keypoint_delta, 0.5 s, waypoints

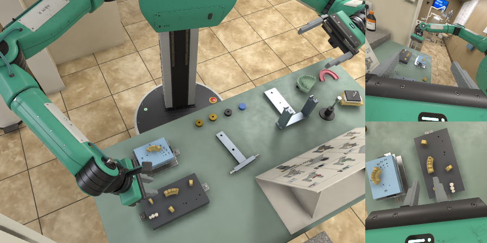R -88 807 289, 49 85 18, 34 0 -94, 29. L 359 568 592, -87 7 -48, -49 -20 85, 110. Base. Camera 899, 0 85 53, 100 0 0

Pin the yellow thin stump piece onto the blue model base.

R506526463471500521494500533 L500500500500501501500500501 B500500500
